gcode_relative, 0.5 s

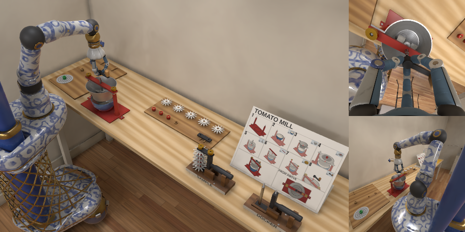R 320 -222 1041, 0 -1 -100, -30 -95 1, 17, tips 0 -15 146, 16 9 146, -14 8 146. Base. Camera -927 -1212 1987, 71 32 -63, 40 -91 0

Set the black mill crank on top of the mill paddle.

G91 G1 X-0.5 Y0.8 Z-15.5 A0.0 B0.0 C1.5 S2.2
